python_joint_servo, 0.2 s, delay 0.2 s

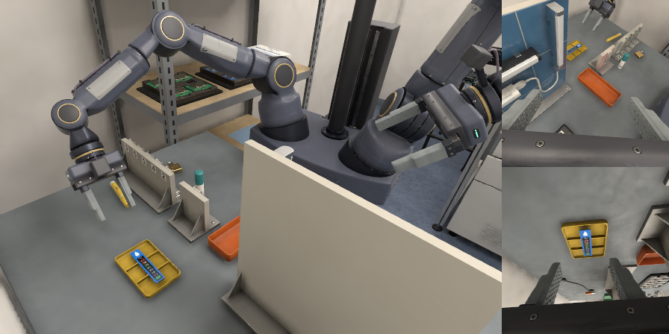R joints 24 58 14 56 10 67 77, 629 -241 113, 10 64 -76, -99 15 -1, 60. L joints 19 -8 -4 112 36 69 85, 379 228 359, 37 -70 -61, -85 -52 8, 110. Torso joints 587. Base. Camera 912 297 625, -69 -45 -57, -58 81 6
right.servo_j([0.415, 1.012, 0.239, 0.978, 0.177, 1.165, 1.339])
right.gripper.move(0.060)
left.servo_j([0.333, -0.139, -0.067, 1.960, 0.635, 1.200, 1.484])
left.gripper.move(0.110)
torso.move(0.587)
base.move(0.000, 0.000, 0.000)

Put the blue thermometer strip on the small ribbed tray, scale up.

right.servo_j([0.418, 1.002, 0.236, 0.968, 0.175, 1.187, 1.340])
